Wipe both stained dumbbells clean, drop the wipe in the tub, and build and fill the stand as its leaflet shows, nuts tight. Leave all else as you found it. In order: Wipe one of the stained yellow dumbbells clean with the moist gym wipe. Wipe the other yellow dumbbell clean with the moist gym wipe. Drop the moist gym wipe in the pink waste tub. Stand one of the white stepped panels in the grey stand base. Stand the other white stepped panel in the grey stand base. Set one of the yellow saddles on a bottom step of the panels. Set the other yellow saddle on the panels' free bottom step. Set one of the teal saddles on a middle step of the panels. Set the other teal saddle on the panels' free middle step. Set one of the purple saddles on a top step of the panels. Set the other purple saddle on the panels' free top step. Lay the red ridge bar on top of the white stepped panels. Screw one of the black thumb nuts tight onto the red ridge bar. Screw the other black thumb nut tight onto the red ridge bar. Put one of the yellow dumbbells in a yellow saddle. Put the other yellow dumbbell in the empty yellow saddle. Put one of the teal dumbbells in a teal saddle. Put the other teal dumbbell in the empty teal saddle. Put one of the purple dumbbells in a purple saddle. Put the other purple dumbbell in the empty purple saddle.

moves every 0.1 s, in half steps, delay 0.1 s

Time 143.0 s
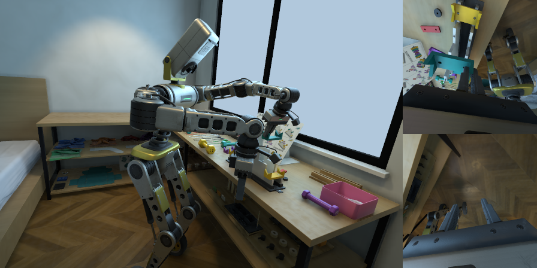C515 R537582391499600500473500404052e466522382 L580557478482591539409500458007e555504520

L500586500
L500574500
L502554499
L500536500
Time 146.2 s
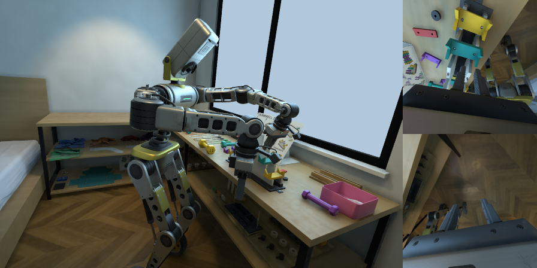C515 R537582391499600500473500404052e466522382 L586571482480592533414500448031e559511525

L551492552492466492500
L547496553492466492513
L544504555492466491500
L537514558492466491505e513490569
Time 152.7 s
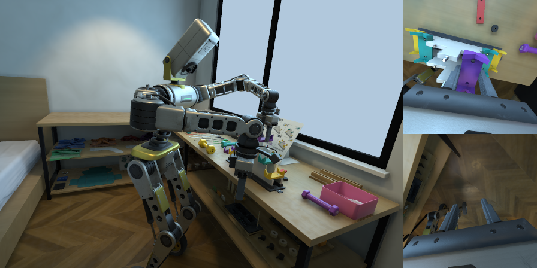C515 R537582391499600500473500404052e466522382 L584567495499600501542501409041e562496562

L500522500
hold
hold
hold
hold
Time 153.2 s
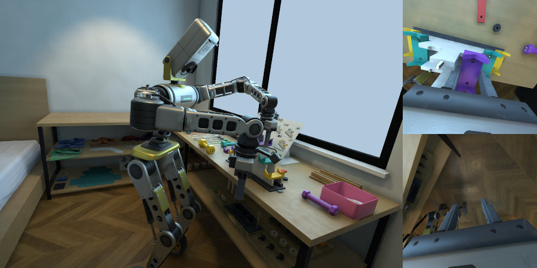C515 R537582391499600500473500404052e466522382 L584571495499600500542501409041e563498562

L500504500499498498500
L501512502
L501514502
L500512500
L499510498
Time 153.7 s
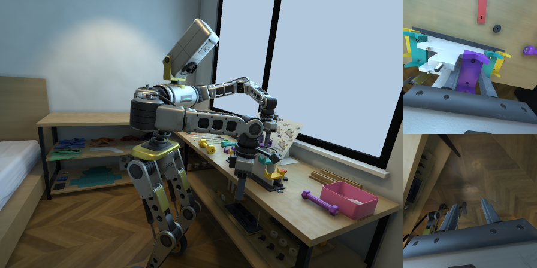C515 R537582391499600500473500404052e466522382 L584573495500600500543500410041e563499562

L500510500
L500506500
hold
hold
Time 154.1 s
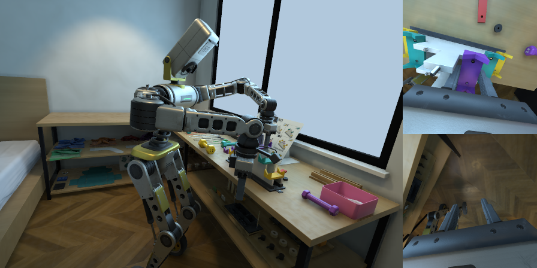C515 R537582391499600500473500404052e466522382 L584575495500600500543500410041e564500562

L500500500500498500511
hold
hold
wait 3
R508494514 L500482500
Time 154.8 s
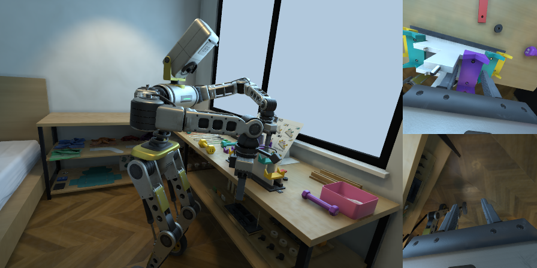C515 R537582391499600500473500404052e466522382 L584575495500600500544500410052e564500562

R516486532500502500503 L500460500
R527474551 L500436500
R536468567500502500504 L500420500500502500500
R543464577 L500426504500504500500
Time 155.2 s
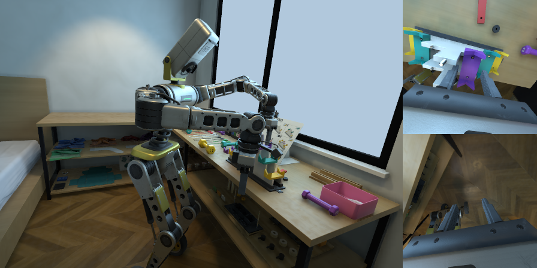C515 R541579398499600500472500404055e470521383 L584566495500600500544500410052e562497563

R544462581500504500500 L499442512500508500500
R544462581 L498458521500516500500
R544460581500504500505 L499472529500524500500
R545460583 L498484536500530500500
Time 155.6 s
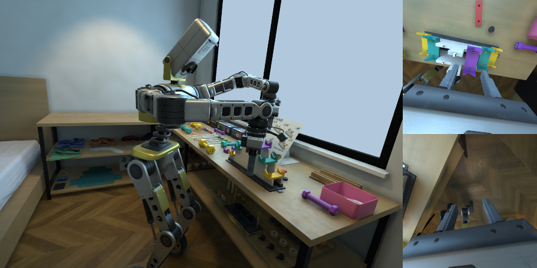C515 R550571415499600500470500405057e484518389 L584553498500600500537500407052e560492566

R545462583500502500500 L497490543500534500500
R544462581500504500500e560472552 L498494545500536500500
R544462581502504499505 L497496543500536500500
R544462581 L496498541500536500500
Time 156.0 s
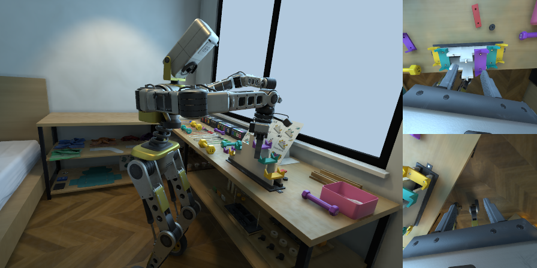C515 R560562434499600500467500406062e498513400 L583550507500600499513499401052e559492575

R542462582500502500500 L497502543500536500500e488504538
R543462577500504500500 L497506543500536500500
R538466573500504500503 L497512543500536500500
R529474555 L497522543503536501500
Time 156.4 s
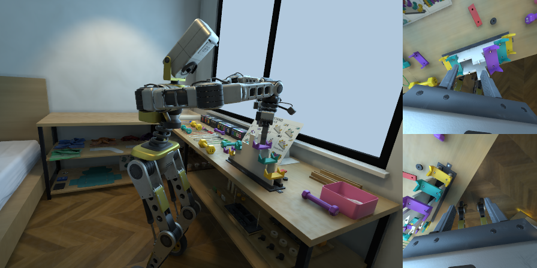C515 R570553451499600500465500406067e509508415 L582550516500600499485499401052e556494584

R521482537 L497532543503534501500
R512492517 L495544539500532500500
L496554537500530500500
L499552527500524500500
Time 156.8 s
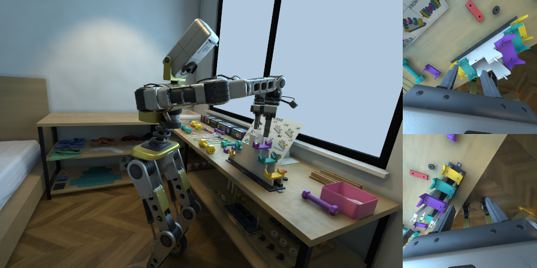C515 R575549461499600500464500407070e514506424 L582557525500600500459500409052e554500592

L499542518500516500500
R500500500 L500522509
L499506503
hold
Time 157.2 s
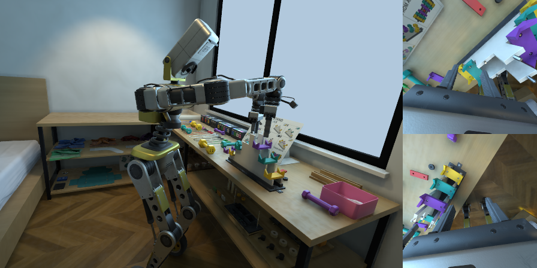C515 R575549461499600500464500407070e514506424 L581566530500600500448500415052e553504596

L500500500500500500500
hold
B500500505
B500500513
B500500523
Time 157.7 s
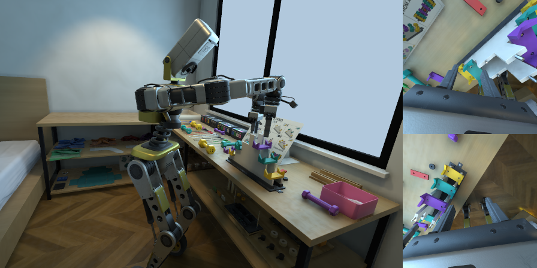C515 R575549462499600500465500406070e514506424 L581566531500600500448500414052e552504596

B500500532
R501500502 L501500502 B500500540
B500500547
B500500555
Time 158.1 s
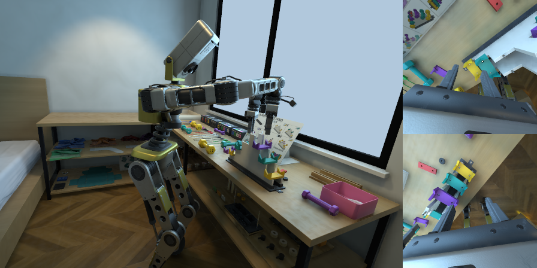C515 R580549475499600500475500403070e522506430 L578566544500600500458500409052e544504605

B500500562
L499500502 B500500567
R500500502 B500500571
B500500575
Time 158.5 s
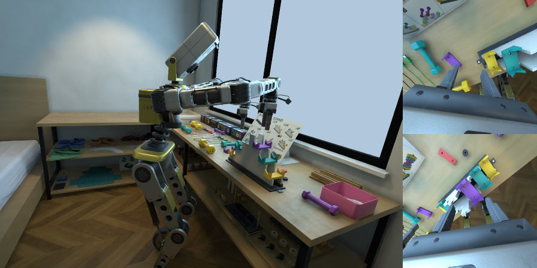C515 R585549499499600500495500400070e536506444 L569566567500600500476500403052e525504619

B500500578
B500500579
B500500579
B500500578
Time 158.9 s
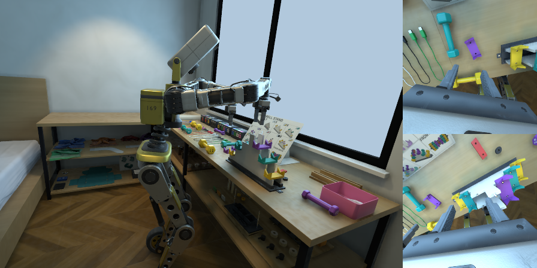C515 R583549530499600500519500402070e550506464 L552566592500600500501500400052e497504632

B500500577
B500500574
B500500570
B500500565
